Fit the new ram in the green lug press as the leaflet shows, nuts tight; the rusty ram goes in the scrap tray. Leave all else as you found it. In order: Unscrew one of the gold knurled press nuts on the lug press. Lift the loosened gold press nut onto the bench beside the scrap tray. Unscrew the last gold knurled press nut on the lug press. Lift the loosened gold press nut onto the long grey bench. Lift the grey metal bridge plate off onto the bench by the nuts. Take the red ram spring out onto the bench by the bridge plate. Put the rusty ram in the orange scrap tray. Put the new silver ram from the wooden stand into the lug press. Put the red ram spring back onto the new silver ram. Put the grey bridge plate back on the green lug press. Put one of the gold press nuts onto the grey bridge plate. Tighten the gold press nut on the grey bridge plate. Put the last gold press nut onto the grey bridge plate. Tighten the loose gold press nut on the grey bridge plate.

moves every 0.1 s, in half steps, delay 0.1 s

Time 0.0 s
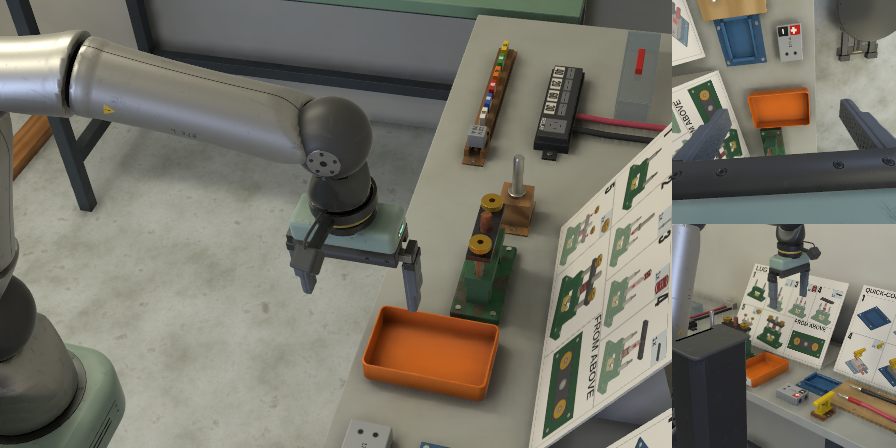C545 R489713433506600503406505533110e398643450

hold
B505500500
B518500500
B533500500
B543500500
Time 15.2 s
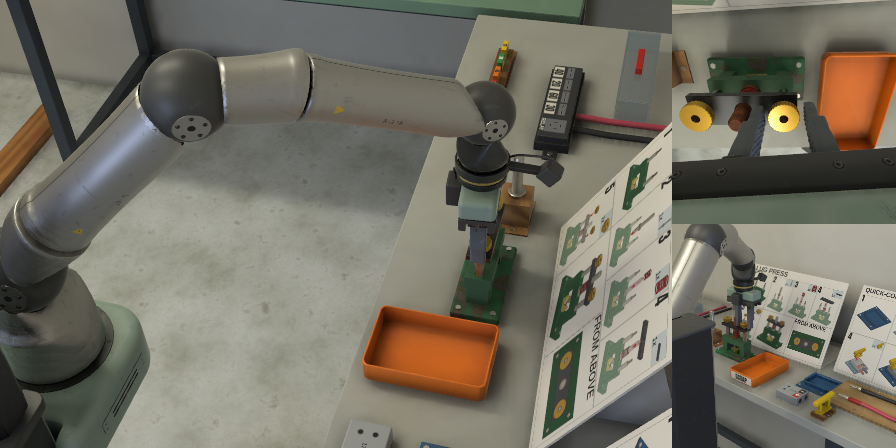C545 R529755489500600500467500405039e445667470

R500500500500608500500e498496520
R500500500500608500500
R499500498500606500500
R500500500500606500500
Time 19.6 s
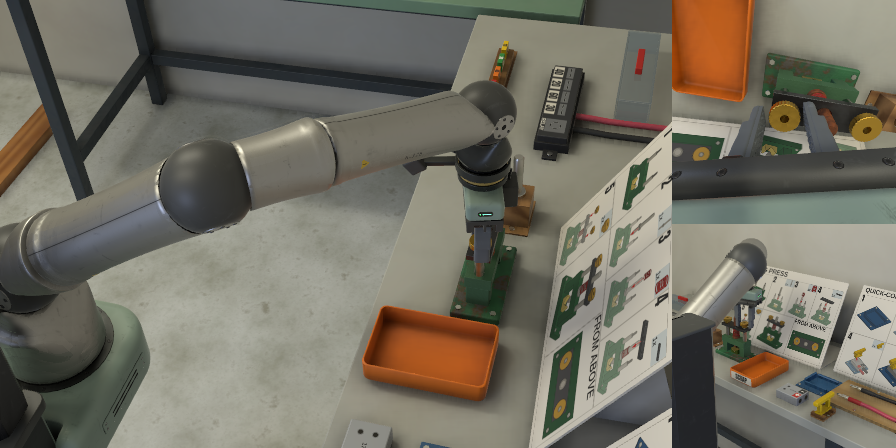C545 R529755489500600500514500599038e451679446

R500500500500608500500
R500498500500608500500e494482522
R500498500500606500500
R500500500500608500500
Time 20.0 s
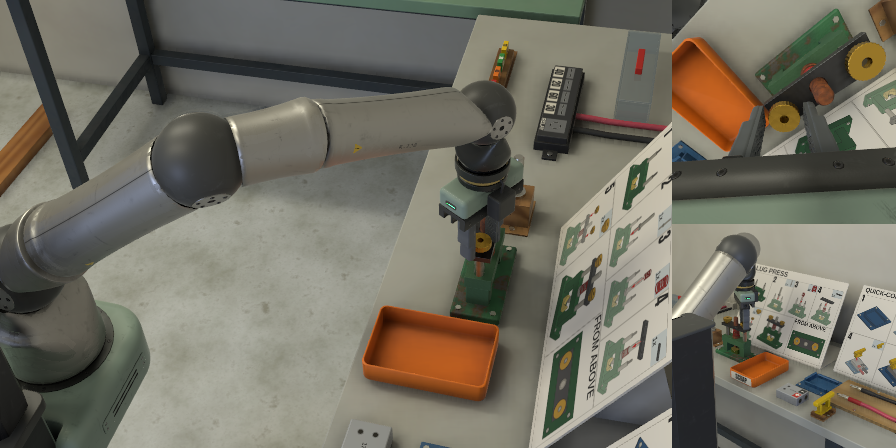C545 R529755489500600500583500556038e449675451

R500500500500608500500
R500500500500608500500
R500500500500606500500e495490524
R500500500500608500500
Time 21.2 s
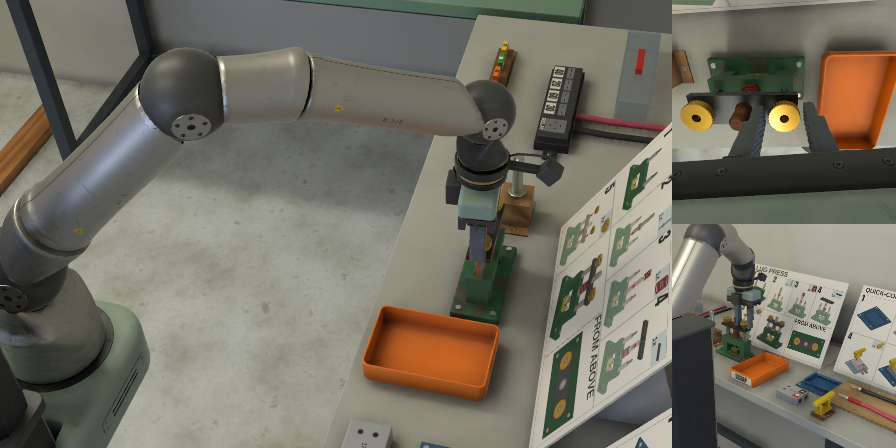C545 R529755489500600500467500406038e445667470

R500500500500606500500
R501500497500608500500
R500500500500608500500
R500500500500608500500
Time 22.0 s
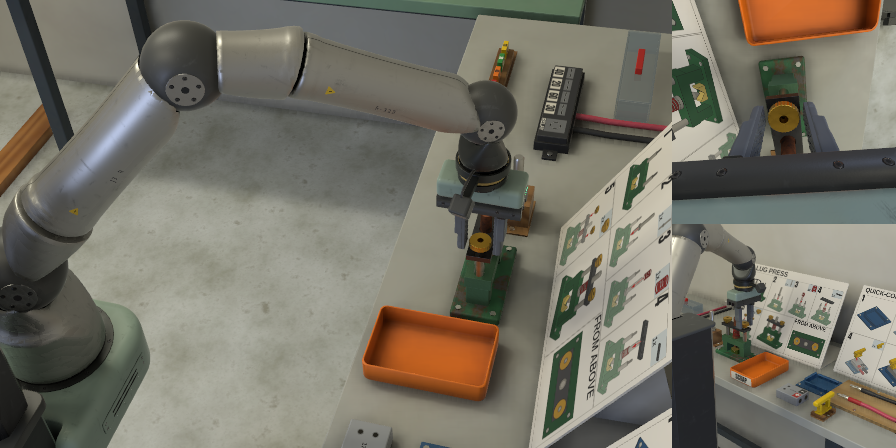C545 R529755489500600500409500542038e444666481

R499500503500562500500
hold
hold
hold
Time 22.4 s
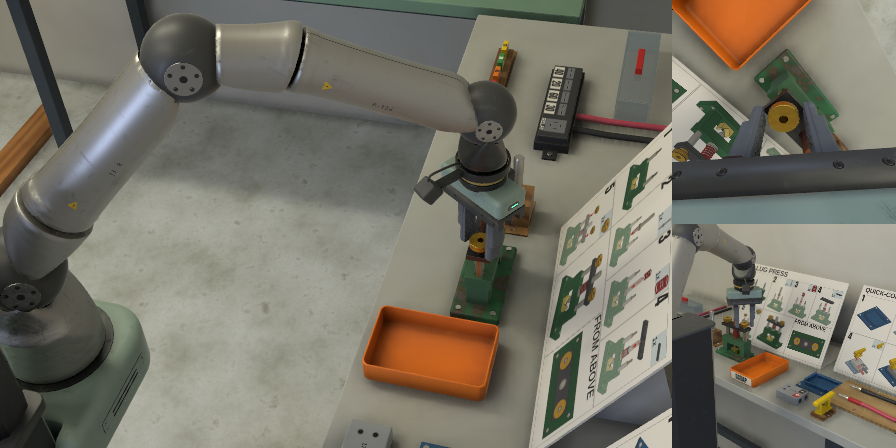C545 R529755489500600501439499579038e443666485

R500500500500454500462
R500500500499408498500
R500500500499394498500e502498469
R500500500500392500500
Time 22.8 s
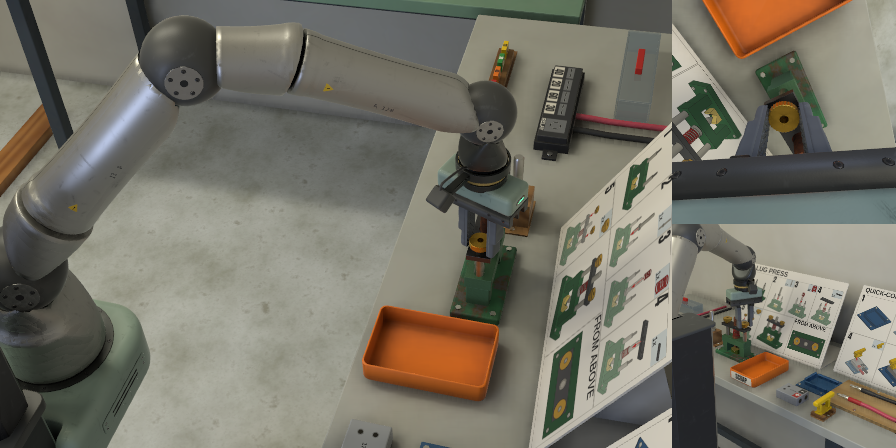C545 R529755489500600500416500554029e443666483

R500500500500392500500
R500500500500392500500
R500500500500392500500
R500500500500392500500e504502470
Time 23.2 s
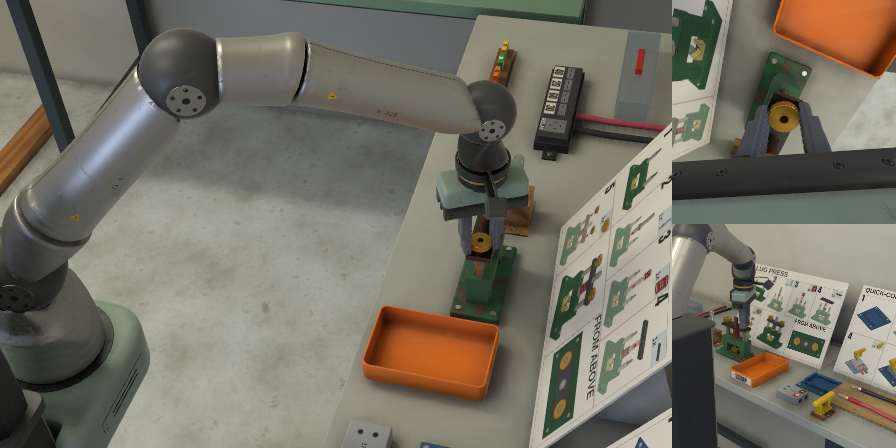C545 R529755489500600500404500474029e444666476

R500500500500392500500
R500500500500392500500
R500500500500392500500
R500500500500392500500e504508470
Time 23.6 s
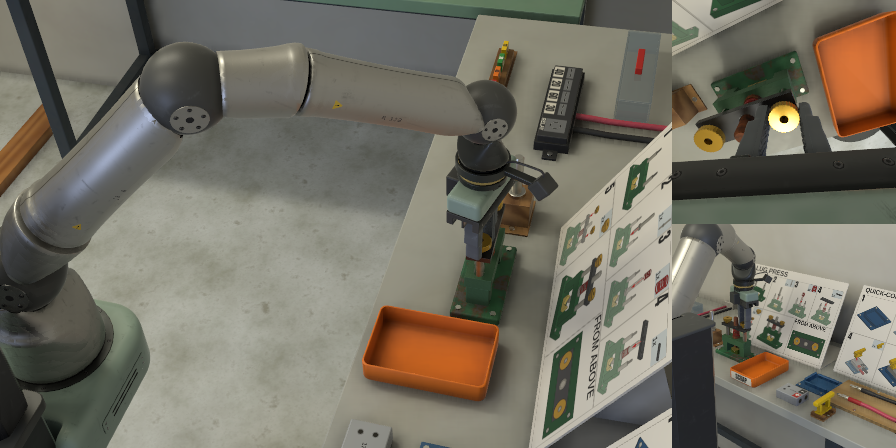C545 R529755489500600500455500411029e445667470

R500500500500392500500
R500500500500392500500
R500500500500394500500
R500500500500394500500e504510470
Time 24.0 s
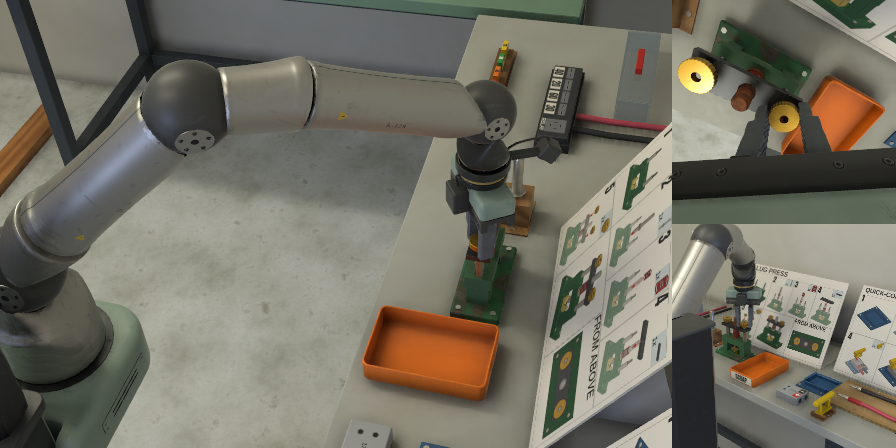C545 R529755489500600500536500407029e446668464

R500500500500392500500
R500500500500392500500
R500500500500392500500
R500500500500392500500e506516469
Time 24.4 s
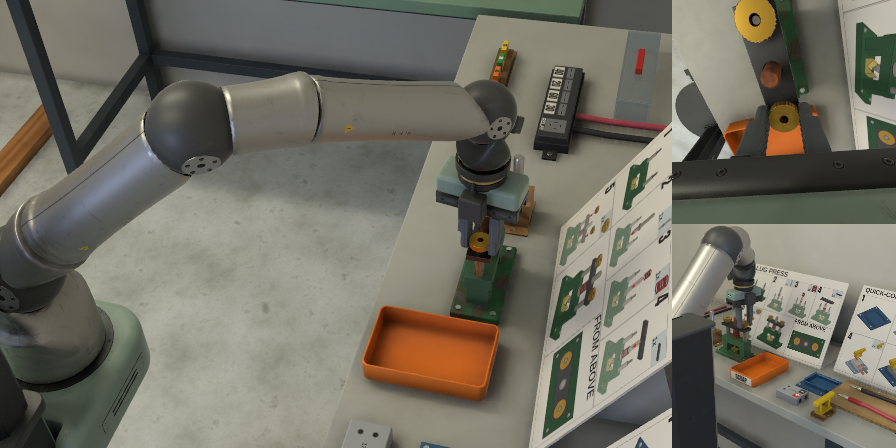C545 R529755489500600500593500464029e447671458

R500500500500392500500
R500500500500394500500
R500500500500392500500
R500500500500392500500
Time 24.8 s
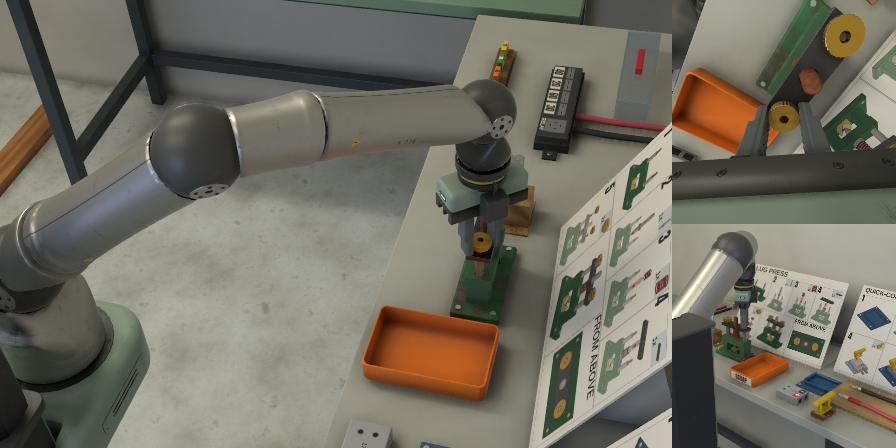C545 R529755489500600500589500545029e449674452

R500500500500392500500e509522470
R500500500500392500500
R500500500500392500500
R500500500500408500510
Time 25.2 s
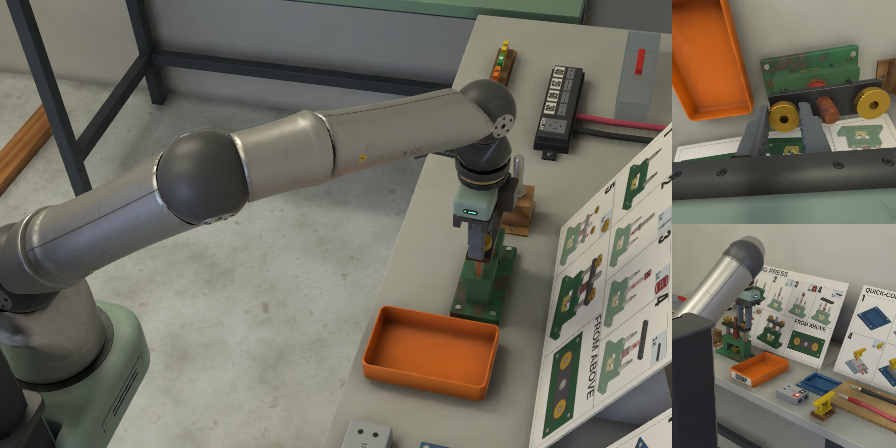C545 R529755489500600500526500597029e451679447

R500500500500486500509
R500500500500568500500e496490511
R498500501500602500500
R500500500500608500500
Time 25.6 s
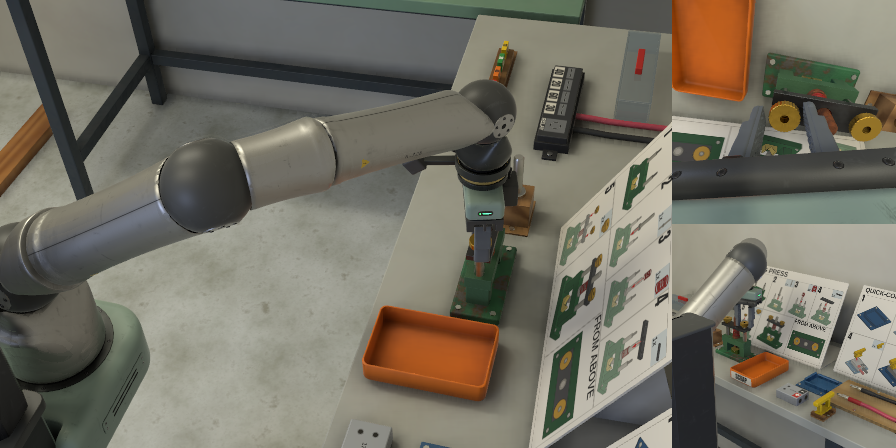C545 R529754489500600500513500599038e451679446

R501500502500608500500
R500500500500608500500e492484523
R500500500500608500500
R500500500500608500500
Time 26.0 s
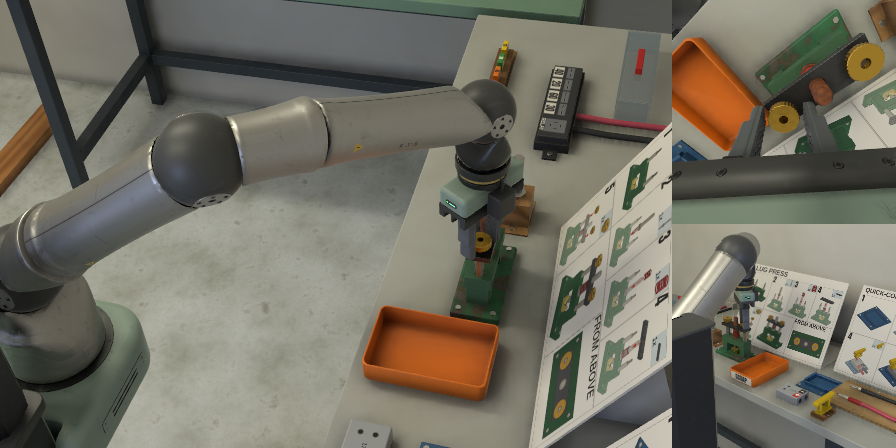C545 R529755489500600500582500557038e449675451

R500498500500608500500
R499500498500608500500
R500500500500606500500e496488521
R501500502500606500500
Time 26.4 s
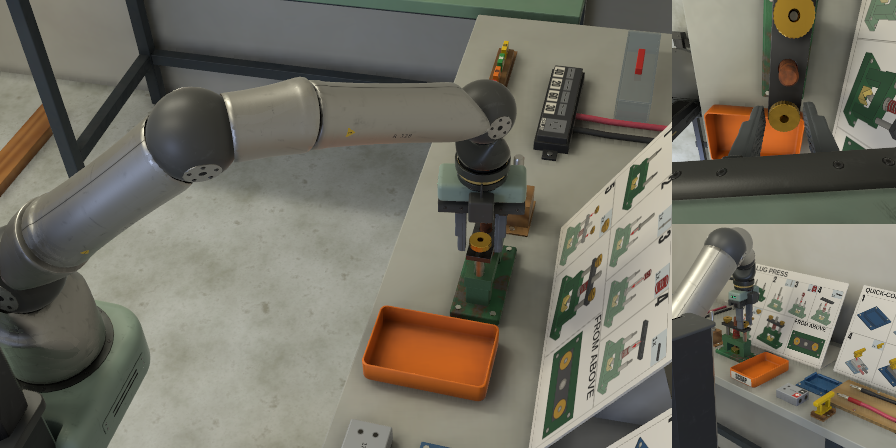C545 R529755489500600500597500476038e447671458

R499500498500608500500
R498500501500608500500
R500500500500606500500
R500500500500606500500e496496521
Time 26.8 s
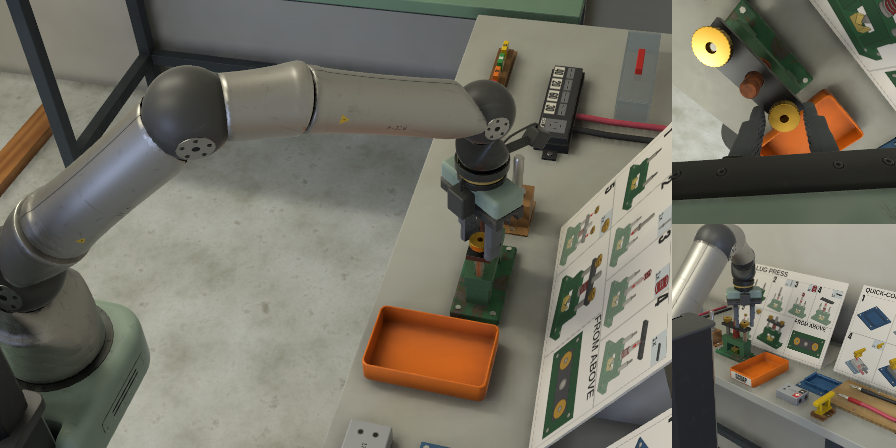C545 R529755489500600500548500412038e446668464

R500500500500608500500
R502500499500608500500
R501498502500608500500
R500500500500608500500
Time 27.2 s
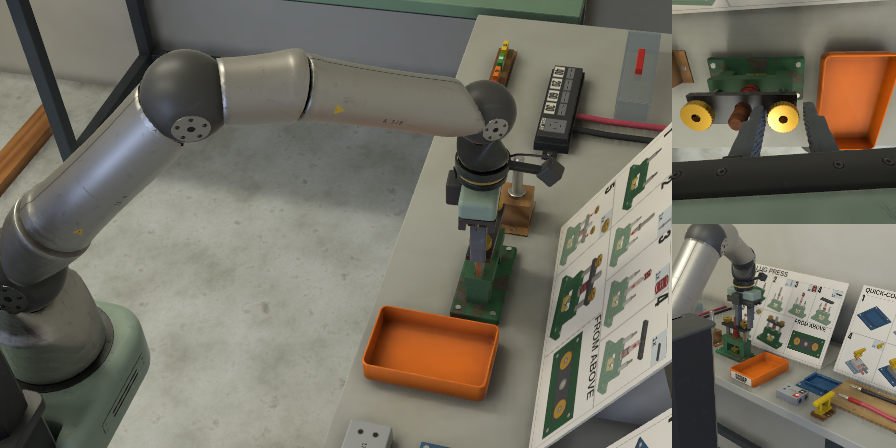C545 R529755489500600500467500405038e445667469

R500500500500606500500e498496520
R500500500500600500500
R499500498500560500500
R500500500500520500500
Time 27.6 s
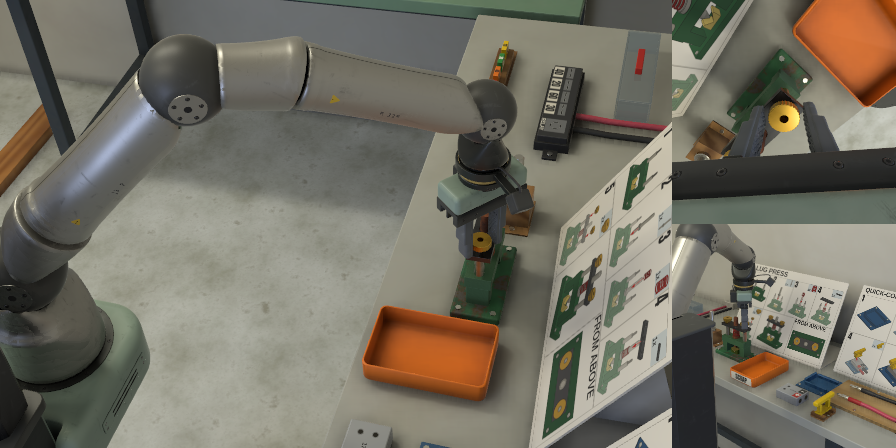C545 R529755489500600500409500459038e444666475

R500500500
hold
R500500500500490500462
R500500500500452500500
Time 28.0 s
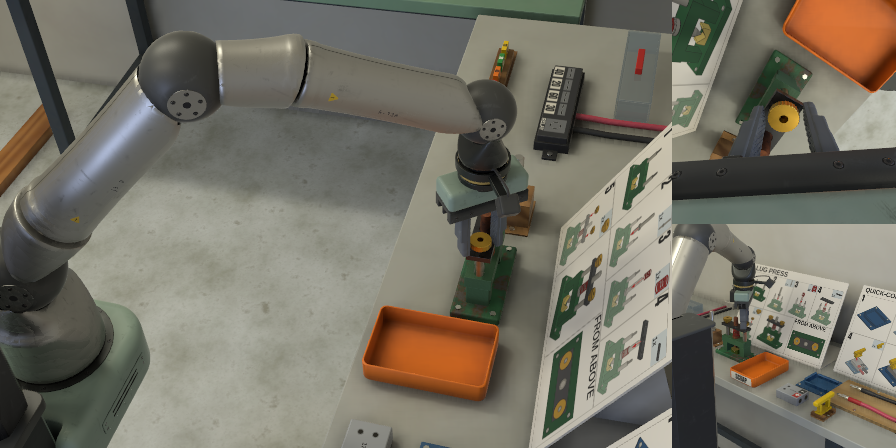C545 R529755489500600500406500467038e444666476

R500500500500414500500
R500500500500396500500
R500500500500392500500e504504468
R500500500500392500500
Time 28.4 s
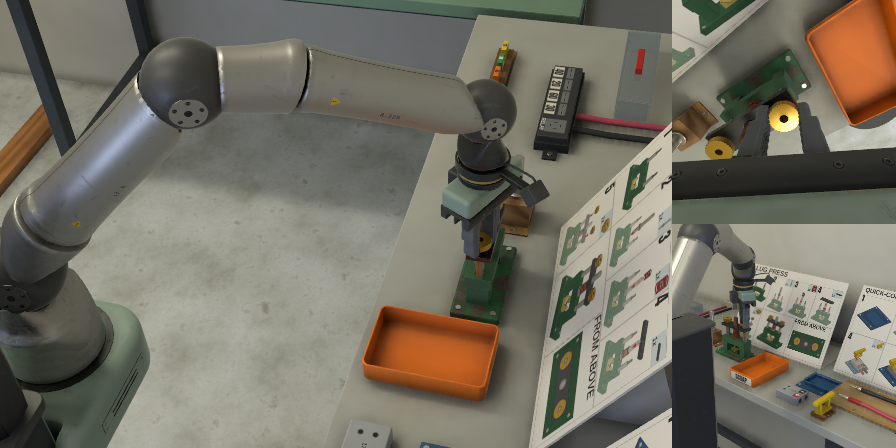C545 R529755489500600500438500422027e445666472

R500500500500392500500
R500500500500392500500
R500500500500392500500e506510469
R500500500500392500500
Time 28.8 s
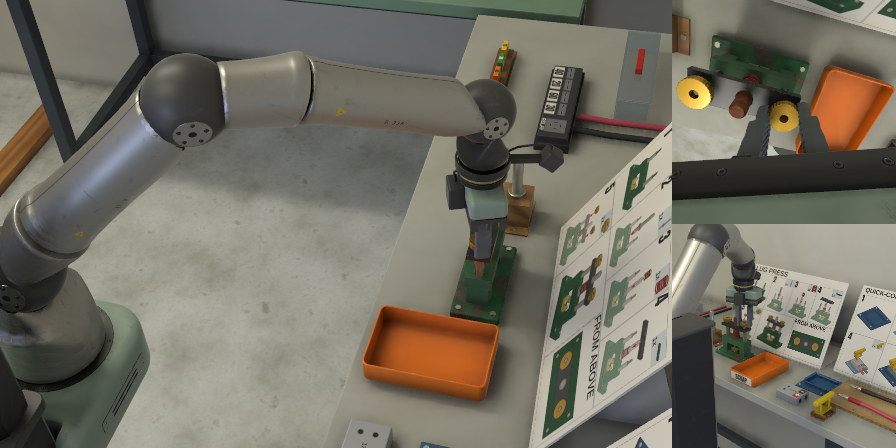C545 R529754489500600500516500401027e446668466

R500500500500392500500
R500500500500392500500
R500500500500392500500
R500500500500394500500e508516468
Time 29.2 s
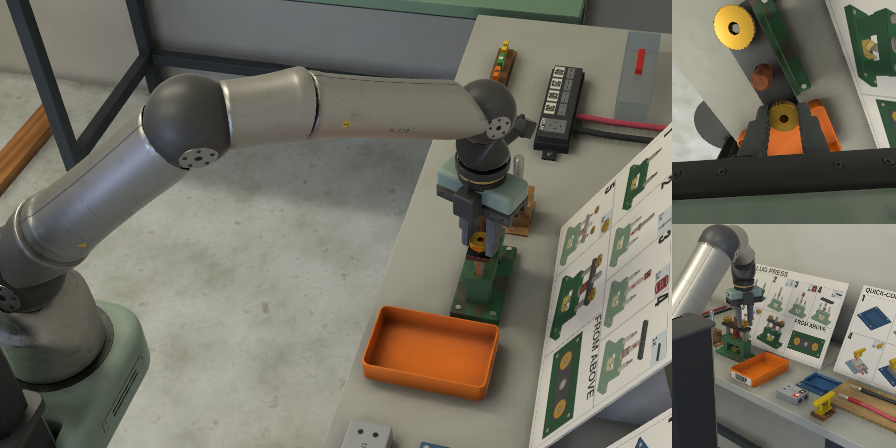C545 R529754489500600500584500446027e447670460

R500500500500394500500
R500500500500392500500
R498500501500392500500
R500500500500392500500
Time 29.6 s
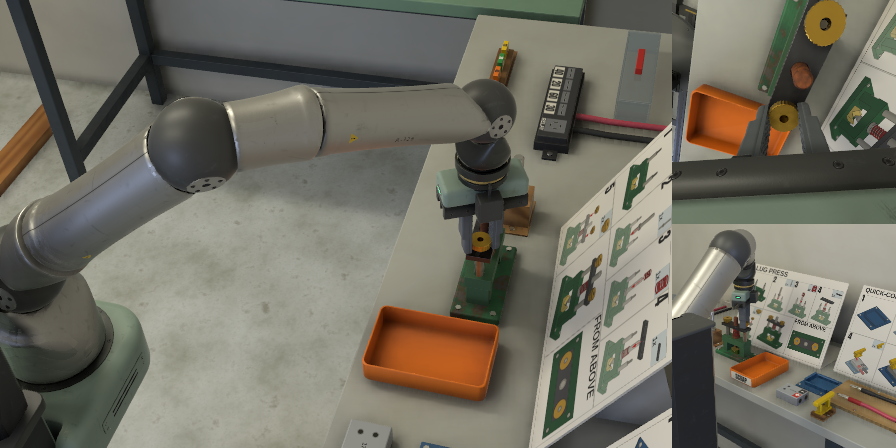C545 R529754489500600500597500526027e448673454

R500500500500392500500e509522470
R500500500501392502500
R500502500501394502500
R498500501500394500500
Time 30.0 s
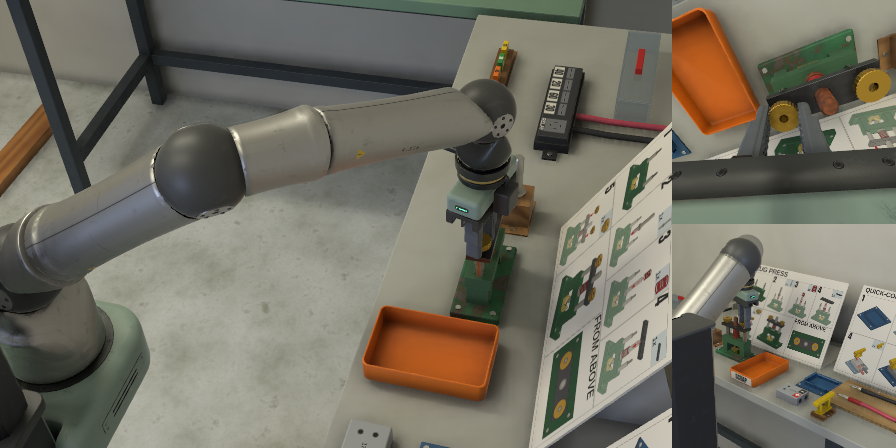C545 R529754489500600500545500589027e450678448

R500500500500400500500e507522475
R500496500500438500500
R500494500
R498494501500498500500
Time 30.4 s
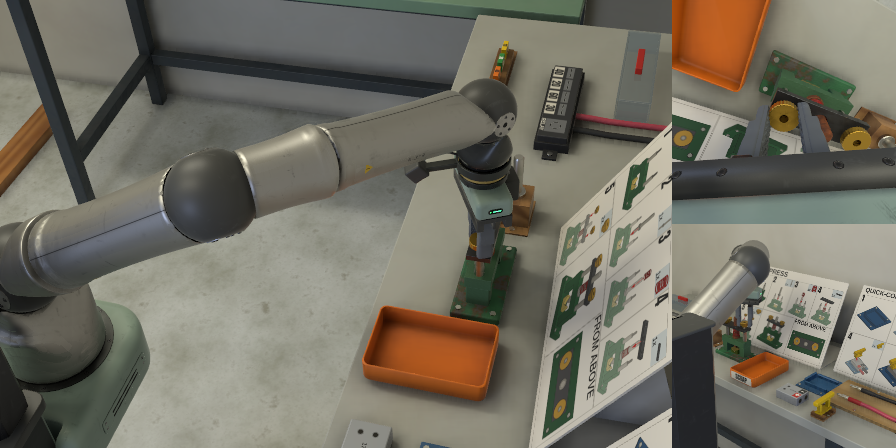C545 R529754489500600500480500598027e452681444

R500498500
hold
hold
R496476502500504500500
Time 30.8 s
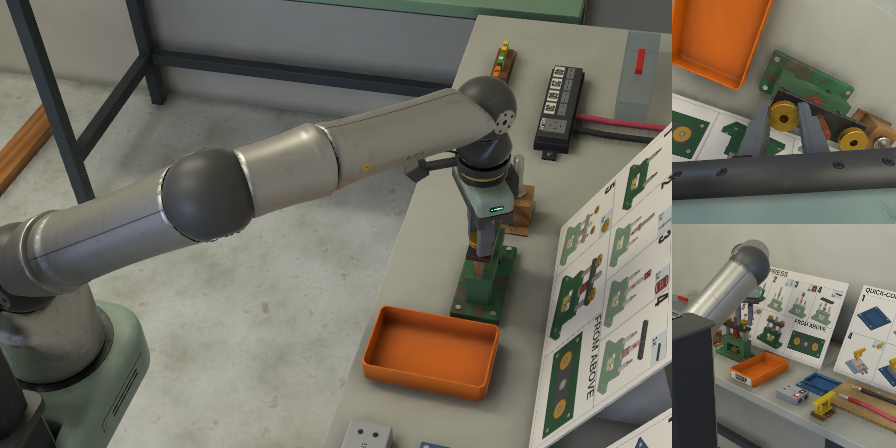C545 R529753489500600500479500598027e452681444

R489456500500514500500
R472468501500544500500
R455494502500574500500
R445506504500590500500
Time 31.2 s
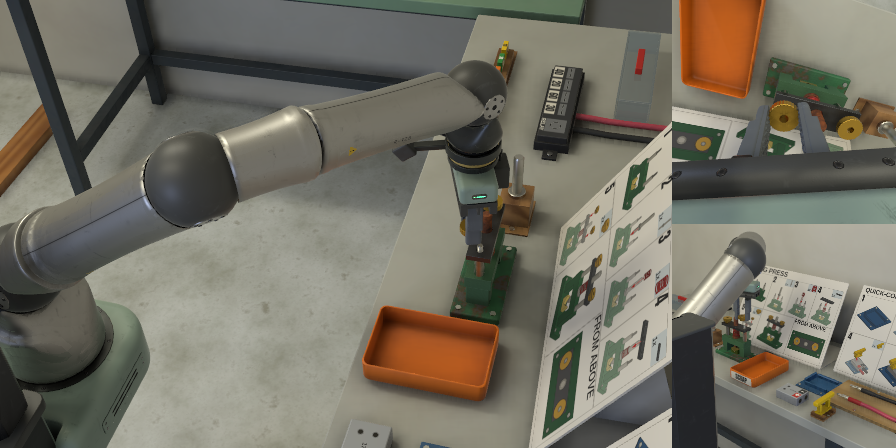C545 R524748489500600500503500600027e448676444

R442512503500596500500e456454508
R449522502500596500500
R457530501501596502500
R464536502501598502500
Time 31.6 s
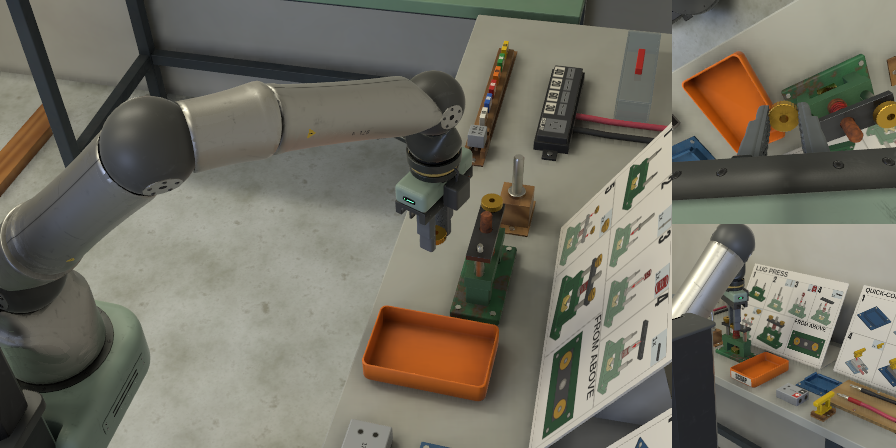C545 R514751490501600500562500578027e438666447

R470546502500596500500
R476554500500596500500e495488524
R478562501500594500500e505498522
R483578501500578500500e518508521
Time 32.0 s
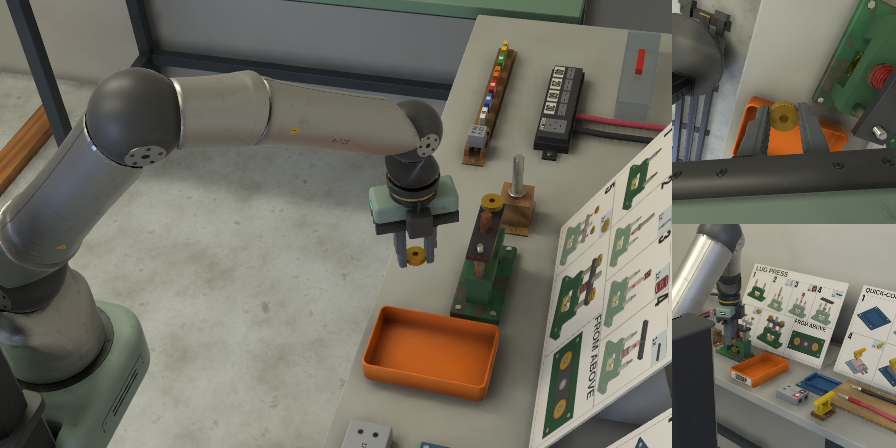C545 R506763490500600500600500505027e435661453

R487588501500556500500e529520518
R493578499500530500500e531524511
R497558499e526522504
R500540500e520518500
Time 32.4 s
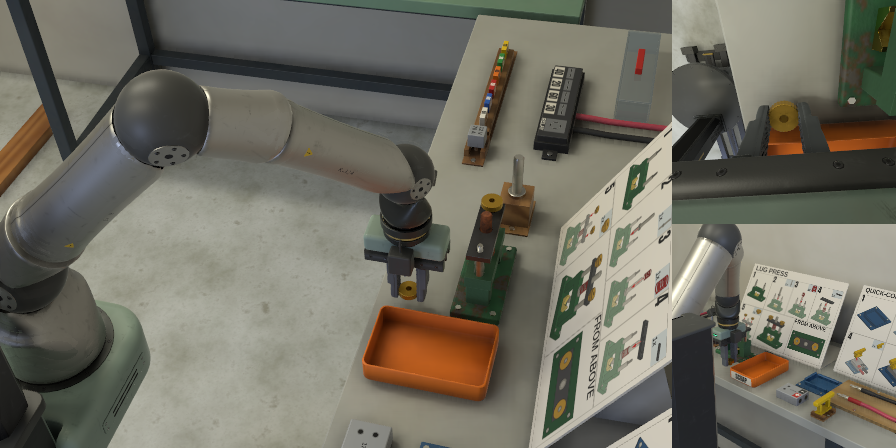C545 R504779490500600500596500471027e441665456

R500526500
R500512500
hold
hold
R500502500500500500513
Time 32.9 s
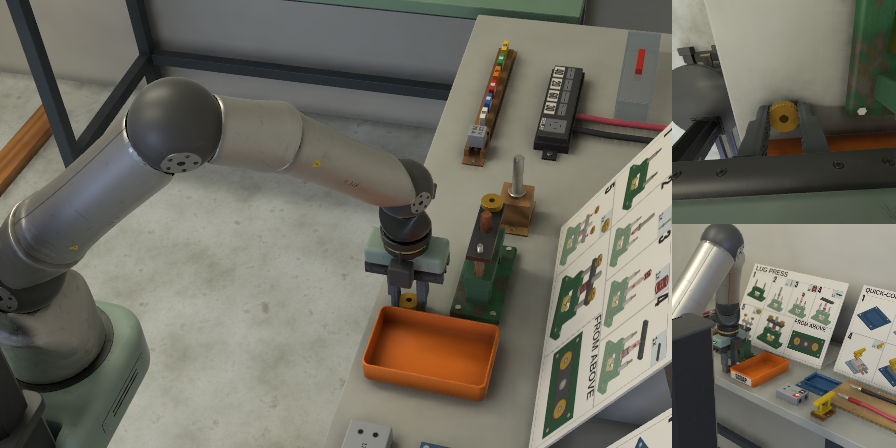C545 R504785490500600500596500470027e444667457

hold
hold
hold
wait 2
R500472500
